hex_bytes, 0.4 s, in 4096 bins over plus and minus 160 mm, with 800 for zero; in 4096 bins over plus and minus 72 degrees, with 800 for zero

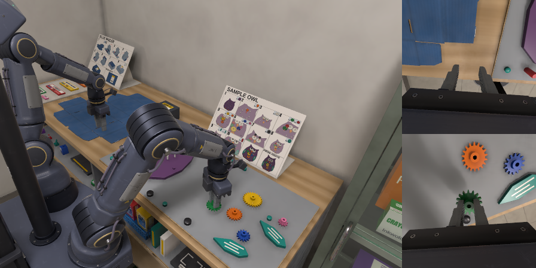R 93 705 658, 1 100 0, 45 0 -89, 18. L -415 687 1070, 0 100 0, 74 0 -67, 38. Base. Camera 799, 4 55 84, 100 -7 0

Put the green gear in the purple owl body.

77132E7F480580380FFFF8017FB802800800800A6A800800800
